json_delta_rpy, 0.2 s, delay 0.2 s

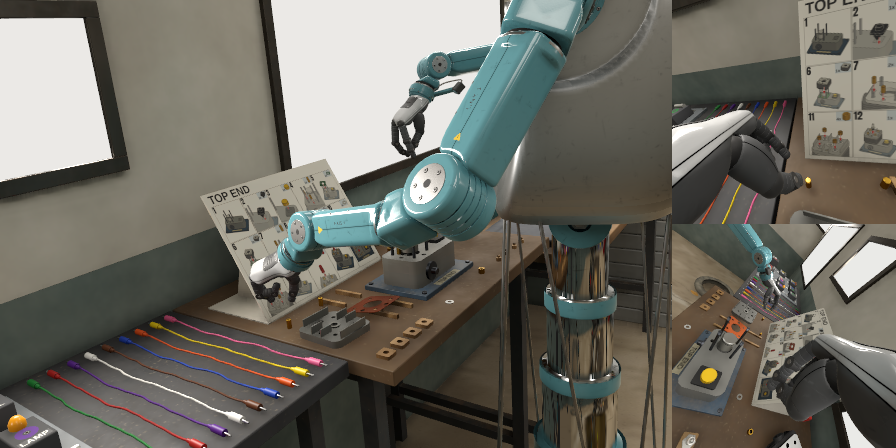R 388 -269 273, 0 0 -100, 57 82 0, 0, tips 15 47 115, 25 46 124, 3 45 122. L 532 193 80, 13 -48 -87, -97 -26 0, 14, tips 15 -26 125, 15 -67 125, 6 -44 74. Base. Camera -11 1098 498, 40 -88 -26, -92 -38 -10

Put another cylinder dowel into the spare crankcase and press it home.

{"right": {"grip": 0.05, "thumb": {"thumb_x": -1.0, "thumb_y": -2.3, "thumb_z": 1.0}, "index": {"index_x": -0.2, "index_y": 1.2, "index_z": 0.3}}, "left": {"position": {"x": 0.7, "y": -0.6, "z": -16.3}, "grip": 0.15}}
